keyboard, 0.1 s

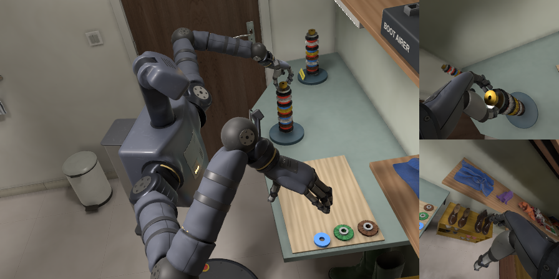R 79 676 590, 0 100 0, 98 0 -22, 96, tips 15 -12 123, 21 106 124, 4 106 125, -13 107 122, -28 104 102. L 162 959 1518, -1 100 0, -87 -1 -50, 45, tips 15 -17 124, 23 -77 125, 6 -76 125, -10 -40 66, -22 -39 59. Camera 1256, -11 62 77, 98 18 0

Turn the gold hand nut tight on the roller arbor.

L> d1 q10
